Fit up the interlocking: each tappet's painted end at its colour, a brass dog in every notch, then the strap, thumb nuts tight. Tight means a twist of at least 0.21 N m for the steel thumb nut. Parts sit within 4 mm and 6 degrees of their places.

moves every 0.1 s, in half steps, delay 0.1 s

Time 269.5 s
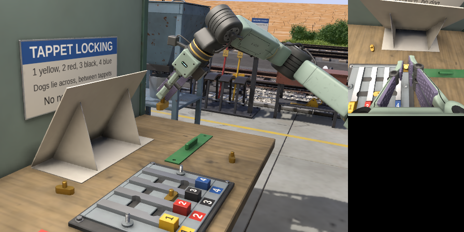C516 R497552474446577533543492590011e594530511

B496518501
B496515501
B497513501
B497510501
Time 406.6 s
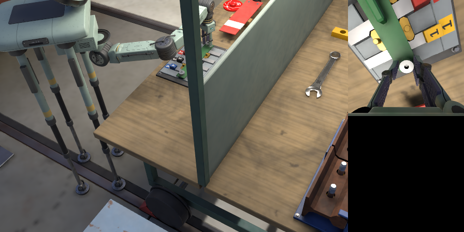C546 R515861735499600500448500585030e460812665

hold
hold
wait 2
R502500499500526500500
R501500497500556500500
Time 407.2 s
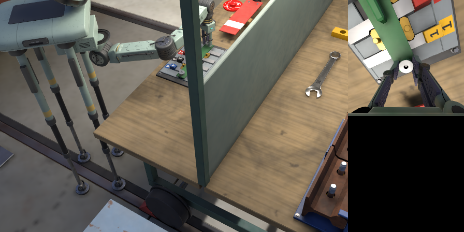C546 R515861735499600500454500589030e460812665

R501500497500582500500
R501500497500602500500
R501500497500610500500
R499500498500612500500
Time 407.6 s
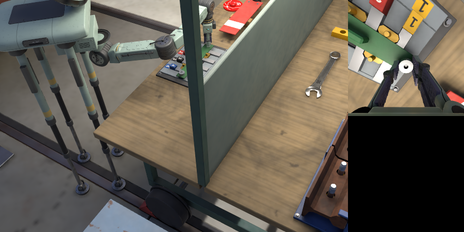C546 R515861735499600500521500598030e459811664

R499500498500610500500
R499500498500614500500
R499500498500614500500e499498498
R499500498500612500500
